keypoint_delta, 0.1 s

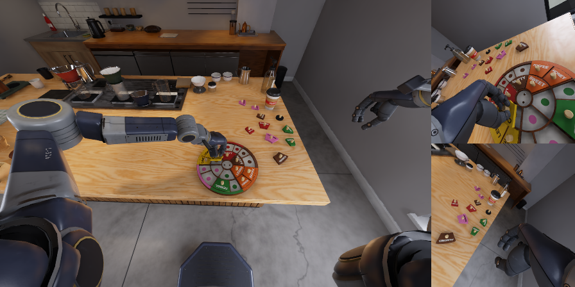R 477 311 357, 0 100 0, 3 0 100, 20, tips 15 29 124, 24 64 125, 6 64 125, -10 40 66, -21 39 60. L 9 514 379, 0 100 0, -79 0 -62, 6, tips 15 -36 125, 24 -56 126, 6 -57 126, -9 -40 65, -21 -39 59. Base. Camera 1532, 0 76 65, 100 0 0

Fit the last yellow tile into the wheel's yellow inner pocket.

R500500500500500504500500495t500500500i500500500m500500500r500501500l500500500 L500503500504499502497499497t499498500i500501500m500501500r500500500l500500500 B500500500
